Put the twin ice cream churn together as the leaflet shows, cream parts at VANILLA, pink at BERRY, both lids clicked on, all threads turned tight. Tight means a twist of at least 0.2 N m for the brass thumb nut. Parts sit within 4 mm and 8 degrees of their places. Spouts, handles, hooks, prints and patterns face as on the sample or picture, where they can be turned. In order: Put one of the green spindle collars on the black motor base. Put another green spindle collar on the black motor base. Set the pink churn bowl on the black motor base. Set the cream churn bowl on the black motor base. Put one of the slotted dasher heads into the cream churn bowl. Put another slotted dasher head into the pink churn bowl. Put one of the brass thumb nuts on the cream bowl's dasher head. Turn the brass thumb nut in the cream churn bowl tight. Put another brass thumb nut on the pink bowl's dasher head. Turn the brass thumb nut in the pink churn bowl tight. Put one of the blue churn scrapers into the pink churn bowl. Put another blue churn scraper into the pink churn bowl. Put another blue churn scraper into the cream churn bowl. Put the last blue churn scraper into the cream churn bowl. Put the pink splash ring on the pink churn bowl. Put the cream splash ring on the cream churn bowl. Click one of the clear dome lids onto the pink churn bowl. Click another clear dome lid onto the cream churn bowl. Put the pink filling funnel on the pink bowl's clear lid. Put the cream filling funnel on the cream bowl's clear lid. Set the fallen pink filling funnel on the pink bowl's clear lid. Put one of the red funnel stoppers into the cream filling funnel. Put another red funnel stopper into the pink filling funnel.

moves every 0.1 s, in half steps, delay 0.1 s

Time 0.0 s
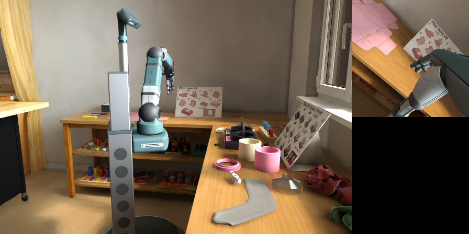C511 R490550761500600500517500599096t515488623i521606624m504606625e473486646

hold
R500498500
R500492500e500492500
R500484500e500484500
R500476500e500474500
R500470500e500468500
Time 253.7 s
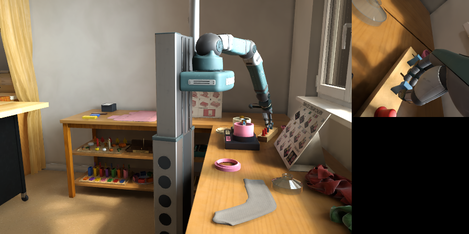C511 R651598684511599493553500585017t515531625i521563626m504563625e593480617

Rt500505500i500494500m500495500
Rt500505500i500494500m500495500
Rt500501500m500495500
Rt500503499i500497499m500499499
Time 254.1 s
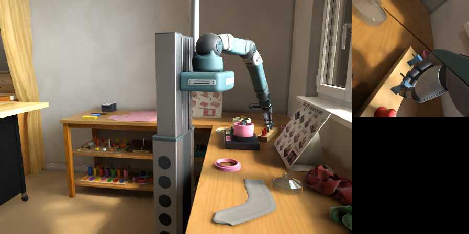C511 R651598684511599493553500585009t515534625i521558626m504558626e593480617

Rt501510497i499494498m500498499
Rt501517494i499491496m500497498
R500486500t502518494i499490496m500495498
R500462500i500489495
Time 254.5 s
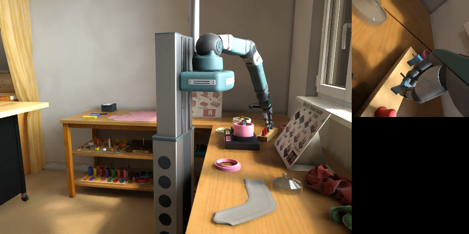C511 R651597684511599493553500585007t515535624i521557626m504558625e593479617

R500434497i500489496m501494498
R497414492500502500500
R492404476
R484410456500502500500
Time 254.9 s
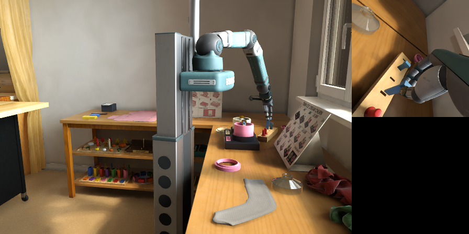C511 R650580682511599494553499585007t515535624i522557625m504558626e592462615

R477422436500504500500
R472434424500504500500
R469442415499504499500
R467450411499506499500
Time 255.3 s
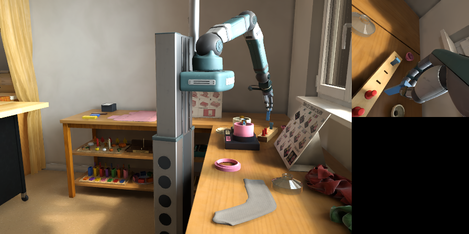C511 R644565667512599494556498583007t515535624i522557625m505558626e589441607

R466456410500506500500
R464458411500506500500
R468464420499506499500
R474470439499504499500
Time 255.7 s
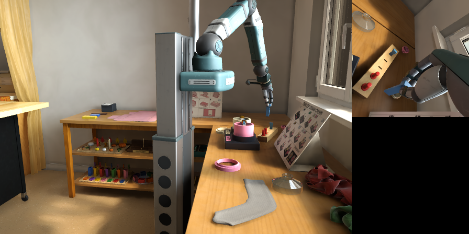C511 R637556649513599494559497580007t515535624i522557625m505558626e585427598

R484480461
R495492482499502501500
hold
hold
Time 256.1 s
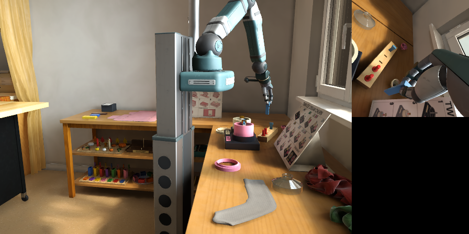C511 R635554644513599493560497580007t515535624i522557625m505558626e584423595

hold
B499500498
B497500491
B494500480
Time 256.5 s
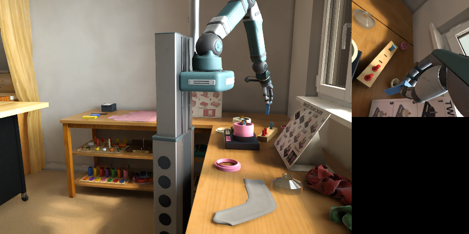C511 R635554643513599493561498579007t515535624i522557625m505558626e584423595

B490500470
B486500461
R499500499 B483501452
B481501444
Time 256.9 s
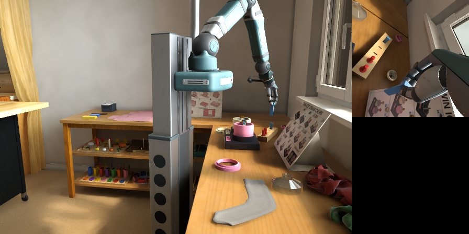C511 R639554632512599491570498571007t515535624i522557625m505558626e583423590

R501500499 B479501438
R501500499 B476501433
B475502426
R499498499 B474502422
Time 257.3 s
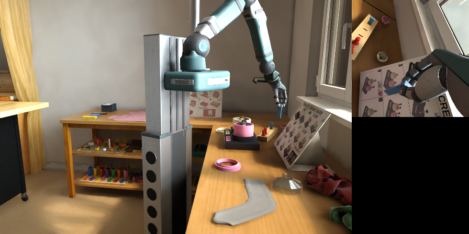C511 R643554611510599489583498556007t515535624i522557625m505558626e579423581

B473502421
B472502421
B473502420
B474502422
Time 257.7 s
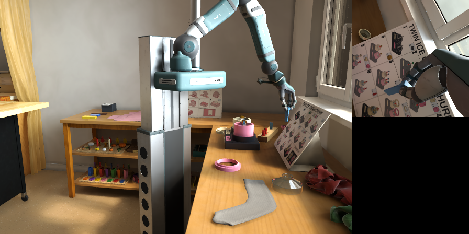C511 R641554586507599487594498534007t515535624i522557625m505558626e572423573

B475502425
Rt503517494m500494496 B476502429
B478502435
B480501443
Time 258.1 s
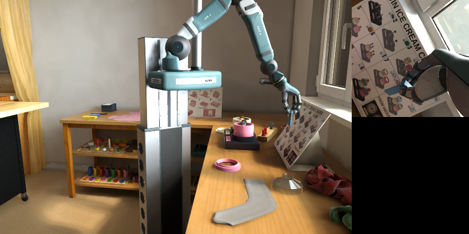C511 R635554565504599486599497513007t516535624i522557626m504557625e565423566

B483501451
R500500500 B486501458
R500500500 B489501466
B493501477
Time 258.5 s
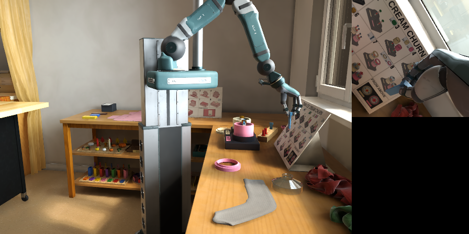C511 R629554553503599485600497501007t516535624i522557626m504557624e560423564

R500500500 B497501488
R501500501 B497501495
B493501497
B485501498
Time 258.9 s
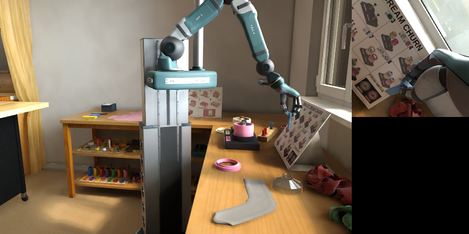C511 R628554552502599486600498498007t516535624i522557626m504557624e559423564

B477501498
B469500500
B462500501
B455500499
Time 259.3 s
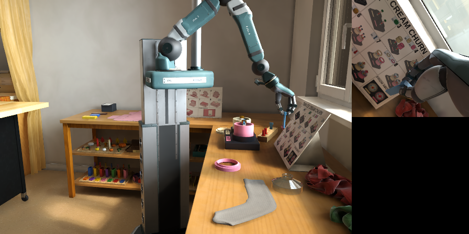C511 R625554562502599485600498497007t516535624i522557626m504557624e555423575

Rm500495498 B449500497
B443500496
B439500495
B435500494
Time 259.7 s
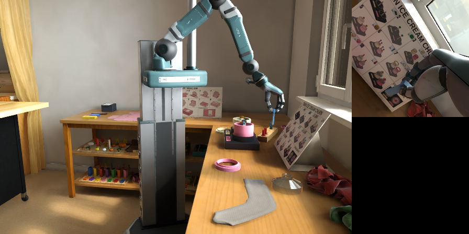C511 R618554583502599485600498495007t516535624i522557626m504557625e549423597

B432500493
B429500492
B428500492
B428500492
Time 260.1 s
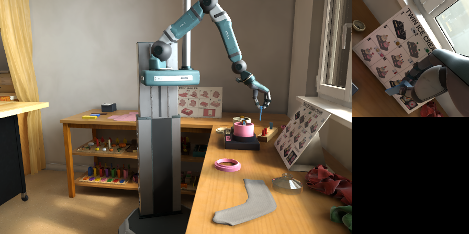C511 R610554609501599485600497493007t516535624i522557626m504557625e541423625

B429500491
B430500491
B432500491
B435500491
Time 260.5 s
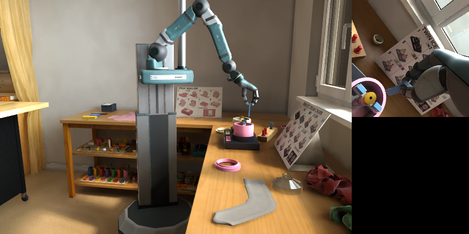C511 R603554635501599485600497490007t516535624i522557626m504557625e534423653

B439500491
B445500492
B450500493
B456500494
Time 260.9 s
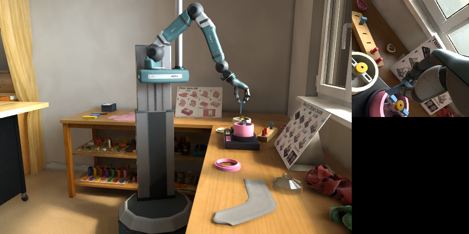C511 R597554656501599485599497488007t516535624i522557626m504557625e529423676

B463500495
Rt501516494m500495498 B471500496
B478500496
B486500497
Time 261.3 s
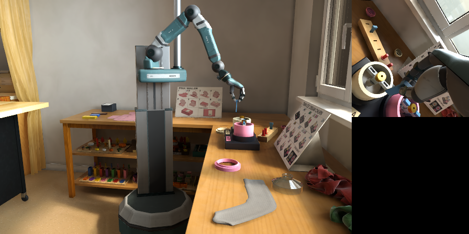C511 R594554668501599485599497487007t516535624i522557626m504558625e527423688

B494500499
hold
hold
hold
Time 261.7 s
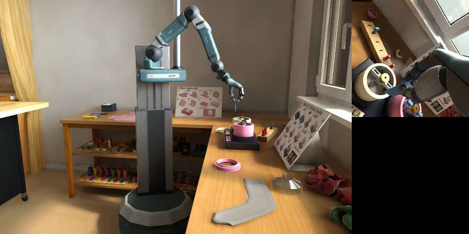C511 R594554669501599485599498487007t516535624i522557626m504558625e526423689

hold
R518504492500500497500
R536510481497500494500
R543512479497500494500
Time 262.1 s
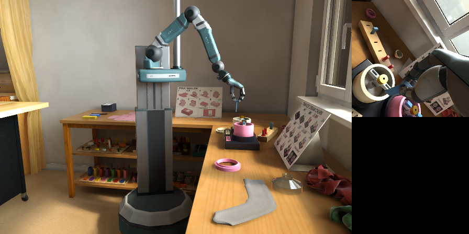C511 R598555667502599484599496487007t516535624i522557626m504558625e528426689

R537510483497500494500
R522506490
hold
R500498500499500499500
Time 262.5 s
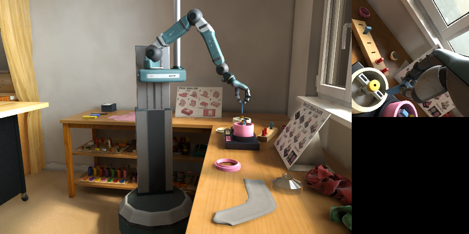C511 R603556665505598483599493487007t516535624i522557626m504558625e531429688

hold
hold
R499520501503502500500
R499536501504504498500
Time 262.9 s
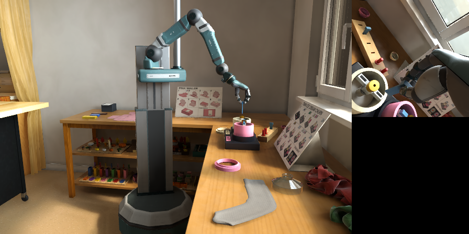C511 R603557665505599484599493486007t516535624i522557626m504558625e531430687

R499540501503504500500
R497536500503502500500
R497538500
R500544500
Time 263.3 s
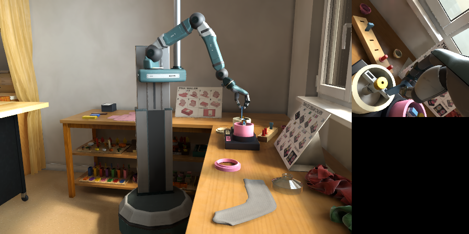C511 R603565665505599485598492484007t515535624i522557626m504558625e535435686

R500558500
R500558500500500500500i498488495
R497548500
R500534500
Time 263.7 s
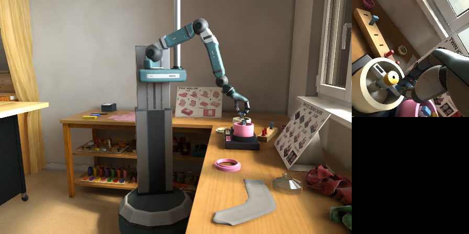C511 R603577665505599485598493484007t516535624i521557626m504557625e540445684

R500518500
R499506501
hold
hold
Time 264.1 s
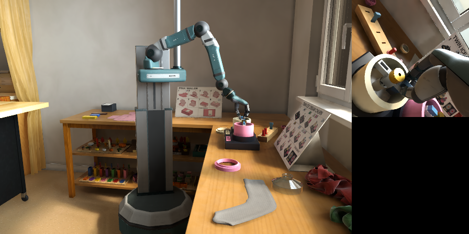C511 R603579665505599485598493484007t516536624i520557625m504557625e541447684

Rt501508498i500494498m500498499
Rt500499500i500499500m500499500
Rt500498500i500502500m500502500
Rt500496500i500504500m500504500
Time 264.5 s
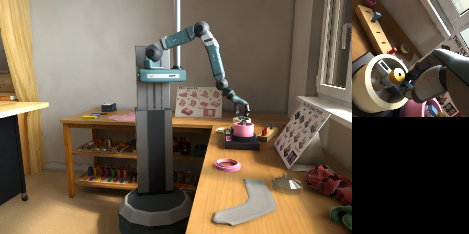C511 R603579665505599485598493484010t515534624i520559626m504558625e541447684

Rt500492500i500510500m500509500
Ri500510499m500509500
Rt500495500i500506499m500506500
Ri500501500
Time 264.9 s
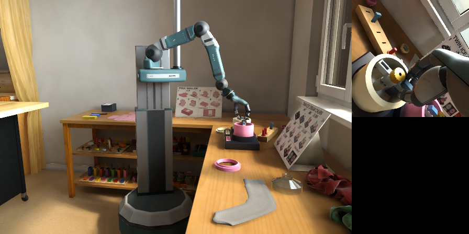C511 R603579665505599485598493484026t515527624i521568625m504567625e541447684

hold
hold
R500490500i501499500
R499472499
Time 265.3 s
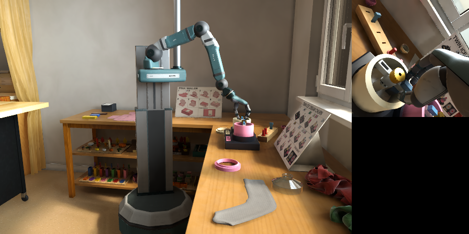C511 R603579665505599485598493484026t515526624i521568626m504568625e540446684

R490456502
R478448507
R464450513
R449460518
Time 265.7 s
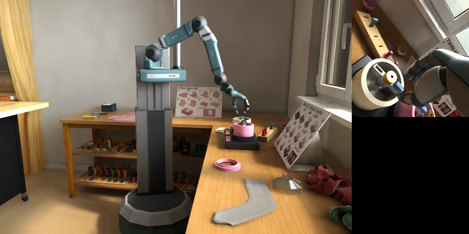C511 R599569667505599485598492484026t515526624i521567626m504568625e536437686

R444474517
R453484514
R471490509
R488496505
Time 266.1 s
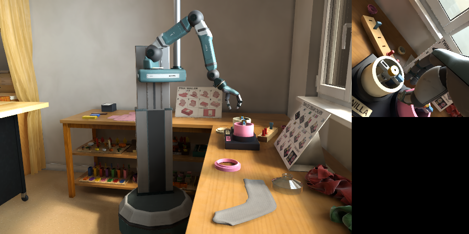C511 R589564670505599485598492484026t515526624i521567626m504568625e532430687

hold
R500500500
hold
B502500501
B507500504
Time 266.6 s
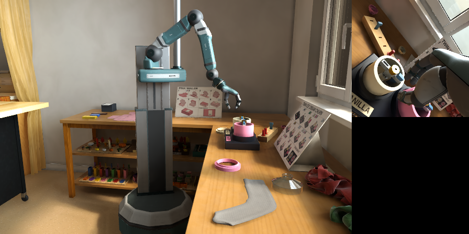C511 R589564670505599485598493484026t515526624i521567626m504568625e531430687

B516500508
B525500511
B533500515
B539501519
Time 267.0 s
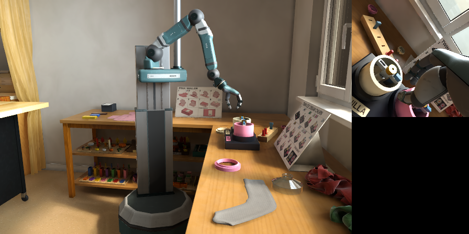C511 R591564665505599485599493487026t515526624i521567626m504568625e534430679

B546501523
B553501524
B558501526
B563502529
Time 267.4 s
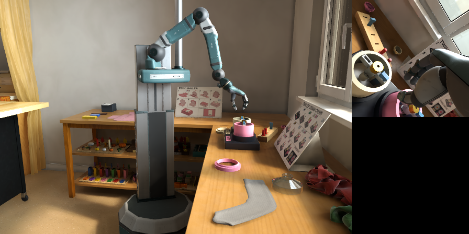C511 R599564654506599485600493493026t515526624i521567626m504568625e541430663

B567502531
R501500501 B569502531
B570502531
B572502533
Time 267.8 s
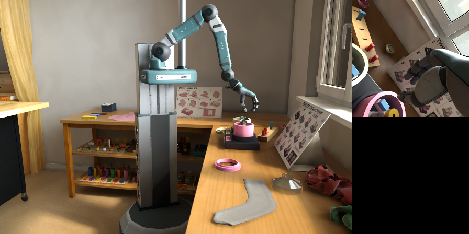C511 R611564638508599486600493503026t515526624i521567626m504568625e553430642

B572502533
R500500500 B570502532
B567502531
B564502530
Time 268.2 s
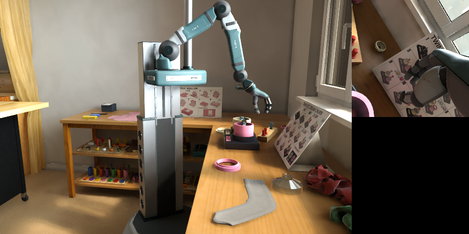C511 R625564623509599487599493512026t515526624i521567626m504568625e566430621

B560502528
B556502524
B550501521
B543501518
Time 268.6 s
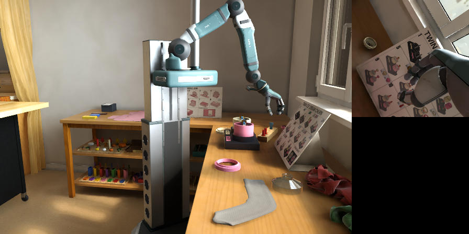C511 R637564612510599488598493521026t515526624i521567626m504568625e579430606

B535501516
R499500501 B527501513
B519501508
B511500504
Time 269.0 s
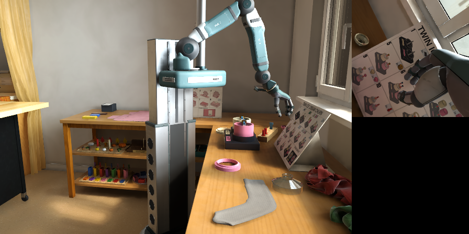C511 R645564606510599488597493525026t515526624i521567626m504568625e585430598

B505500503
B502500509
B504501520
B508501532
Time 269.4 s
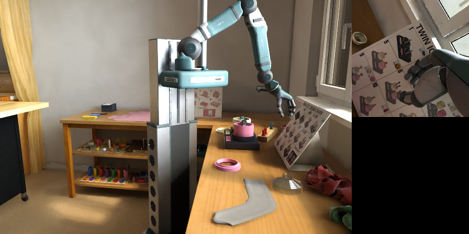C511 R646564606511599489596493527026t515526624i521567626m504568625e587430599

R500500500 B511501542
B513501550
B515501558
B517501565
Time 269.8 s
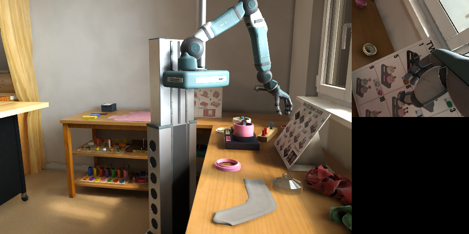C511 R647564621512599490592493539026t515526624i521567626m504568625e590430606

R500500500 B519502571
B520502576
B520502577
B520502577
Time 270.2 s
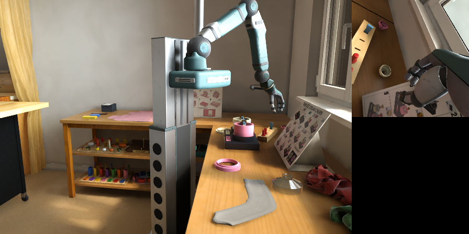C511 R645564644514599493581493558026t515526624i521567626m504568625e593430617

R499500501 B520502578
B520502576
B519502571
B517502565
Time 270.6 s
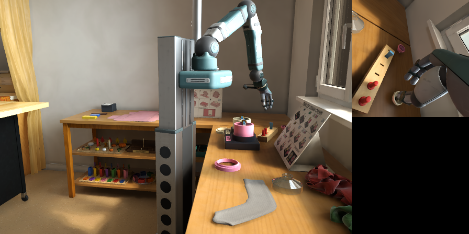C511 R638564668515599496565493576026t515526624i521567626m504568625e593430629

B515501559
R500498500 B513501551
B510501543
R501500499 B508501533
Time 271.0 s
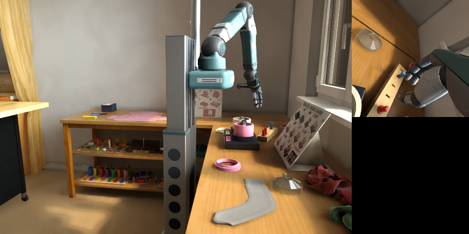C511 R630564683516599499552493585026t515526624i521567626m504568625e592430637

B505501522
B502501511
R501500499
hold
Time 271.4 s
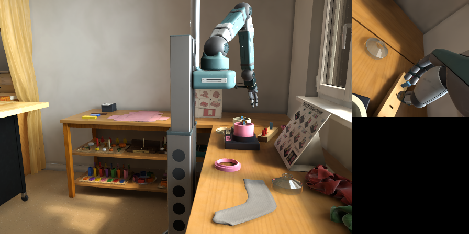C511 R627564688516599500547493588026t515526624i521567626m504568625e591430639

hold
R520512510499502501500 B500500500
R542526522
R563540532497504500500
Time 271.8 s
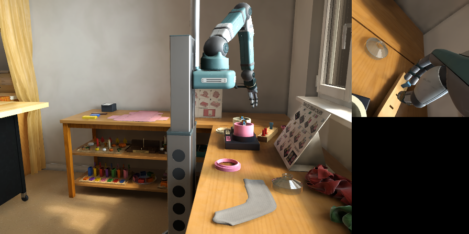C511 R629566689515599499548494587026t515526624i521567626m504568625e593433640

R576548539496504502500
R581552541496504502500
R584552541496504502500
R584552541496504502500
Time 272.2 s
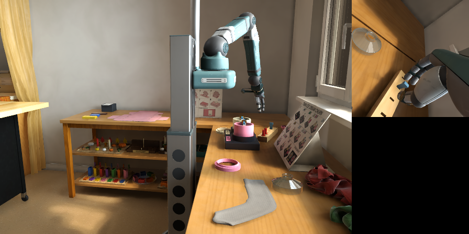C511 R645577697514599495551497586026t515526624i521567626m504568625e601448644

R580550540497504500500
R565540532
R547528523499502499500
R525514511
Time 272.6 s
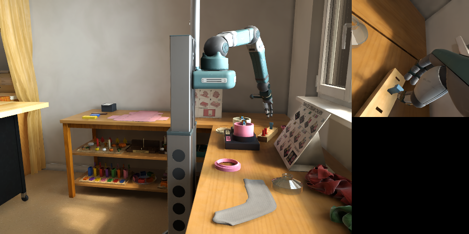C511 R660586705513599492553500585026t515526624i521567626m504568625e607463645

hold
hold
R499500499500500500500
R500500500
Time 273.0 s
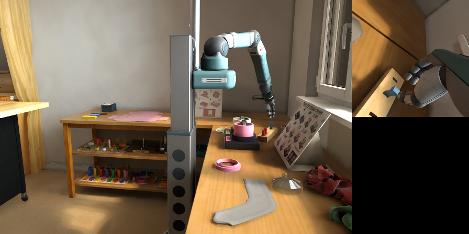C511 R662587706513599492553500585026t515526624i521567626m504568625e607464645

hold
hold
hold
R501514499
R503528497
